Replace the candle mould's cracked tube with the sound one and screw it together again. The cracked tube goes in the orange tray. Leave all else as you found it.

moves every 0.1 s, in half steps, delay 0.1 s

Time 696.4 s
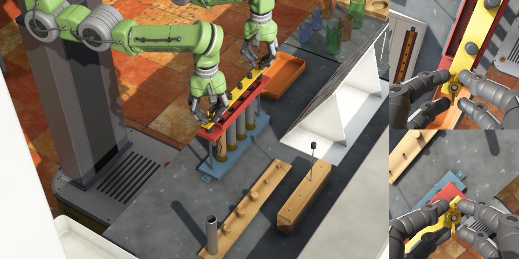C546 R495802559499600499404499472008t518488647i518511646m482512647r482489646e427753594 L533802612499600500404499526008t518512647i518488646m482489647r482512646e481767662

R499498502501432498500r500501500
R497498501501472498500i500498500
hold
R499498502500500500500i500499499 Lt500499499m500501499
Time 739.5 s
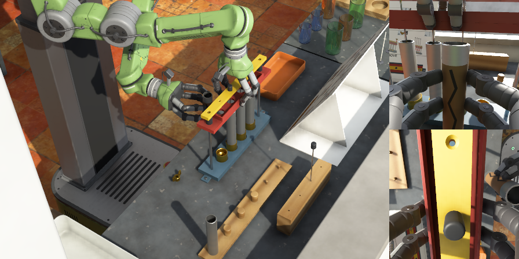C546 R514810585499600501419499558050t518467646i518533646m482533646r482467646e439756601 L493829596589511456456500410021t518519646i518481646m482482646r482518646e447780687

R497508501 L568496599505460512500
R497512501 L568496599505460512500
R499512502 L571496598504460514500
R497514501 L574496597502460517500
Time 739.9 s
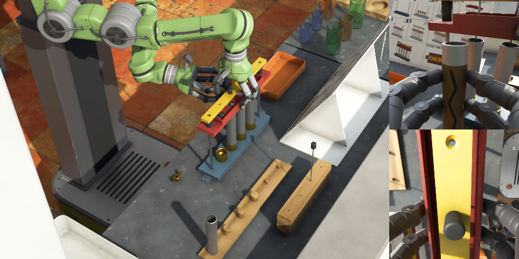C546 R514813585499600501419499558050t518467646i518533646m482533646r482467646e439757601 L508829617596521482481500402021t518519646i518481646m482482646r482518646e448778694

R497512501 L575498595501458519500
R497514501 L580500587500454528500
R499512502 L584502575497452537500
R497504501 L585502557491452543500
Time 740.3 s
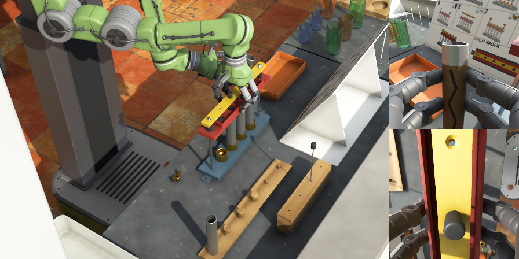C546 R514817585499600501419499558050t518467646i518533646m482533646r482467646e439759601 L524830636592538510511500401021t518519646i518481646m482482646r482518646e447775698

L581504544488454546500
L577504535484458548500
L573506530478460550500
L564510529474462550500
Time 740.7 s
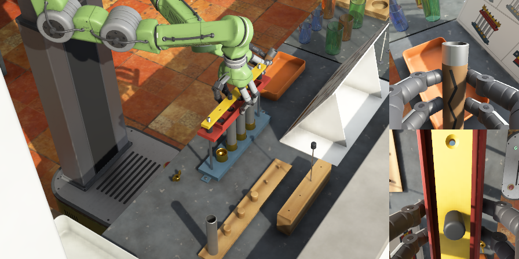C546 R514817585499600501419499558050t518467646i518533646m482533646r482467646e439760602 L540832646567568531541500409021t518519646i518481646m482482646r482518646e451772688

L553514532471464548500
L542518535467464546500
L534522538465466545500
L527526541462468543500
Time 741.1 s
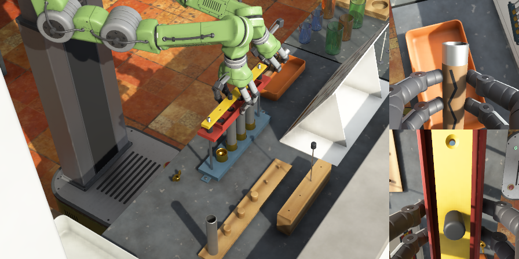C546 R514817585499600501419499558050t518467646i518533646m482533646r482467646e439760602 L550837652531591526564500423021t518519646i518481646m482482646r482518646e465768680

L522526542459470539500
L518524538462472534500
L513518530469478526500
L506508517481488512500
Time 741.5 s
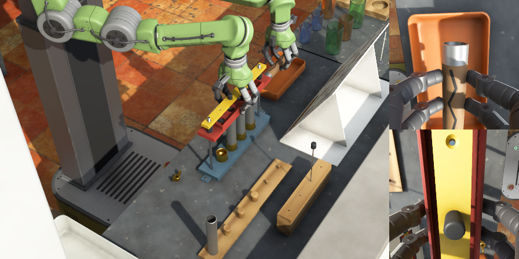C546 R514817585499600501419499558050t518467646i518533646m482533646r482467646e439760602 L554843660502600503578501438021t518519646i518481646m482482646r482518646e479766682

L499500506494496503500
hold
hold
L497498501
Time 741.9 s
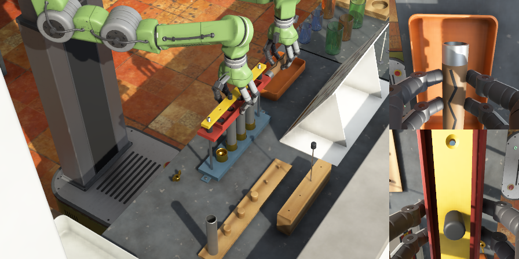C546 R514817585499600501419499558050t518467646i518533646m482533646r482467646e439760602 L554844661498600498580500441021t518519646i518481646m482482646r482518646e482766683

hold
L497508501
L495524501500498500500
L493536501
L495540501
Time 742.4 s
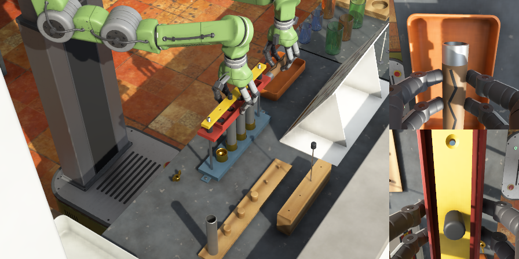C546 R514817585499600501419499558050t518467646i518533646m482533646r482467646e439760602 L554847661498600498581501441021t518519646i518481646m482482646r482518646e482767683

L496538500
L496528500
L497514501498500499500
L497506501
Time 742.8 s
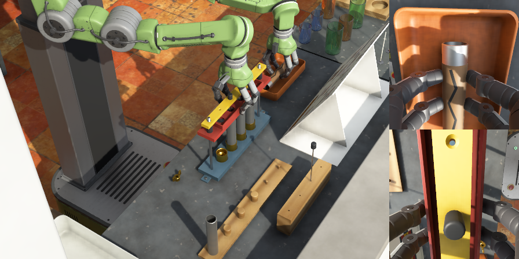C546 R514817585499600501419499558050t518467646i518533646m482533646r482467646e439760602 L554855661498600498581501441021t518519646i518481646m482482646r482518646e483770683

L497500501
hold
hold
R497500501t500509498i500487497m500487497r500513497 Lt500492497i500512496m500512496r500488496
Rt500499500i500499500m500499500r500500501 L497500501500502500500t500501500i500501500m500501500r500499500
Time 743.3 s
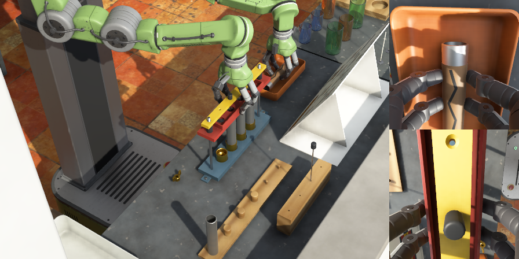C546 R514818585499600501419499558050t518467646i518533646m482533646r482467646e439760602 L554855661498600497581500441021t518519646i518481646m482482646r482518646e483770683

Ri500501500m500501500r500499500 Li500499500m500499500r500501500
R498494499t500499500i500501500m500501500r500499500 L497498501500500500500t500501500i500499500m500499500r500501500
R494474494t500499500i500502500m500502500r500499500 L497480501502498501500t500502500i500498500m500498500r500501500
R486454485t500498500i500502500m500502500r500498500 L497458498503498499500t500502500i500498500m500498500r500502500
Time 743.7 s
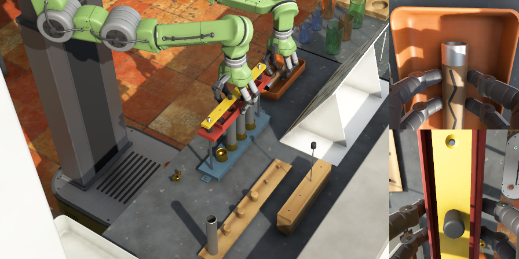C546 R514817585499600501419499558055t518465646i518535646m482535646r482465647e439760602 L554855661498600497581500441026t518521646i518479646m482479647r482521647e484770683

R462460453t500494500i500506500m500506500r500494500 L496430491504500498500t500508500i500492500m500491500r500508500
R440478420t500495500i500505500m500505500 L493414484504500498500t500513500i500486500m500486500r500514500
R425492402 L489408464t500517500i500483500m500483500r500517500
R423496396i500501500 L485414445503500499500t500513500i500487500m500486500r500514500
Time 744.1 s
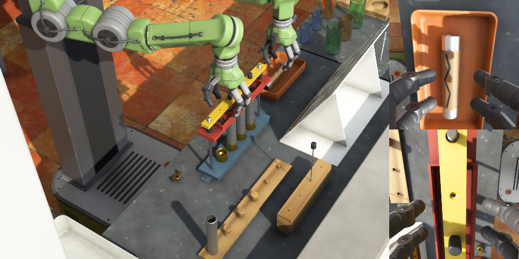C546 R506810574500600501419500558065t518460646i518540646m482540646r482460647e434758599 L553841659499600499581500442047t518532647i518469646m482469647r482531647e481767683

R425500397 L483420433i500492500
R427502398499498502500 L482424430
R428504399490492506500 L482428430
R432510401480486511500 L479430428
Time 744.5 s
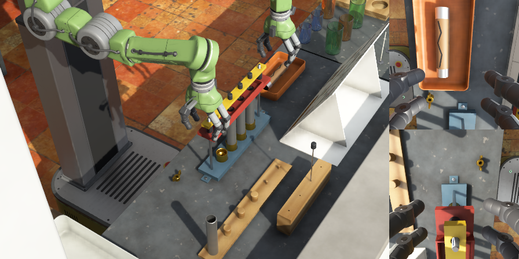C546 R490810552500600500418499557066t518459646i518541646m482541646r482459647e426758592 L550824645500600501581500441067t518542647i518459646m482458647r482541647e480761679

R442518407465474521500 L472436424
R452526418453464526500 L465446420
R458530423444460526500 L457462418499498502500
R460532424440460524500 L451474417
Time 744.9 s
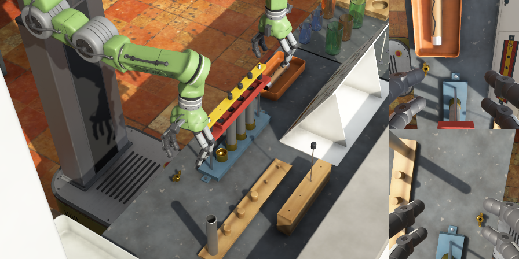C546 R479815532488596474408500540066t518459646i518541646m482541646r482459647e423760591 L544812629500600501581501442067t518542647i518458646m482458647r482542647e480756672

R468534431439460518500 L444486417
R477534439438458513500 L439494417498500499500
R490538448436458507500 L439498417
R504540456436456503500 L438498419
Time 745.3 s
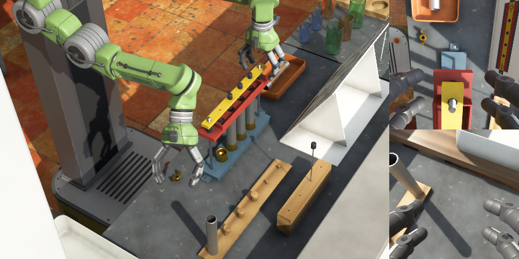C546 R473821516491574434401499513066t518459646i518541646m482541646r482459647e414770598 L533810611500600501582500442067t518542647i518458646m482458647r482542647e478755665

R520542465436456498500 L438498419
R530544471437456494500 L440500420
R540546479440456489500 L444504424
R545546486442458485500 L449510432
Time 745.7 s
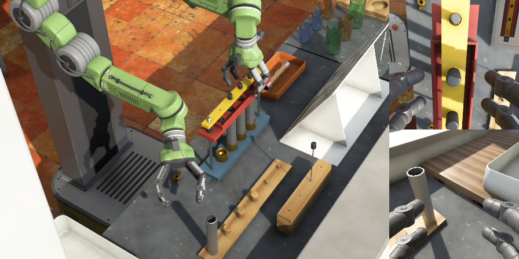C546 R477829507515539409401499484066t518459646i518541646m482541646r482459647e405781603 L520810594500600501582500442067t518542647i518458646m482458647r482542647e475755657

R543542492449462485500 L464520454
R538536494460466486500 L482528476
R526522499476476489500 L494522494
R513508505 L499508502
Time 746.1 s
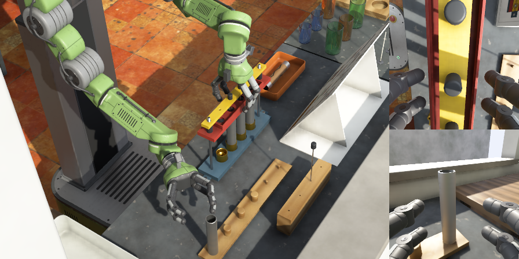C546 R485836504539506408408499461066t518459646i518541646m482541646r482459647e406792601 L514815585500600501582501442067t518542647i518458646m482458647r482542647e474756651

hold
hold
hold
hold
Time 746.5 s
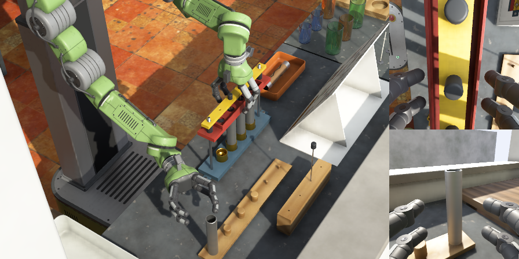C546 R486836505541504409409500459066t518459646i518541646m482541646r482459647e407793601 L514815585500600500582500442067t518542647i518458646m482458647r482542647e474757651

hold
R502500501 L502498501
hold
hold
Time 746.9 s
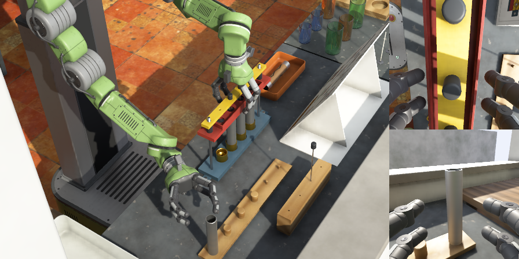C546 R487836505541504409409500458066t518459646i518541646m482541646r482459647e407793600 L514815585500600500582500442067t518542647i518458646m482458647r482542647e474757651

hold
R507502483t500505500i500495500m500495500r500505500 L498502503
R515506462499500502500t500511500i500489500m500489500r500511500 L498506503
R522506450t500502500i500497500m500497500r500502500 L498508503
R521504452t500507499i500489498m500489498r500511498 L498508503
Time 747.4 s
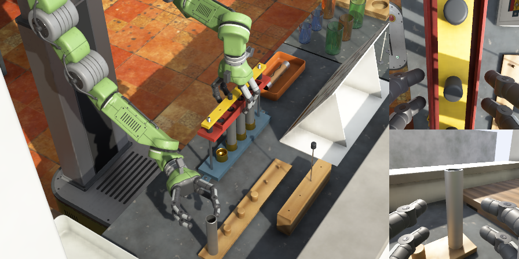C546 R488837501541504409409500459056t518464646i518536647m482537647r482463647e411792597 L514816585500600500582500442067t518542647i518458646m482458647r482542647e474757651

R518500457t500504500i500496500m500496500r500504500 L495506504
R514498467i500496500m500496500r500505500 L495504504
R508498482t500504499i500494499m500494499r500507499
Rt500511497i500483496m500483496r500517495
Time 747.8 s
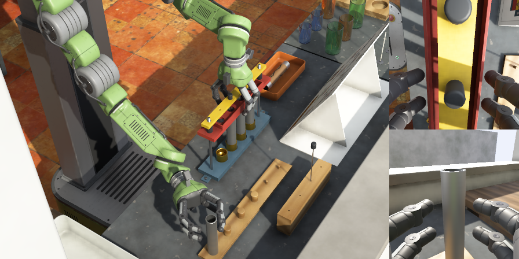C546 R492838492541504409409499458044t518470646i518530646m482530646r482470647e419789589 L514817585500600500582500442067t518542647i518458646m482458647r482542647e473758651

R499498502t500500501i500501501m500501501r500499501
Rm500506502r500494502
Rr500491502
Rt500498500
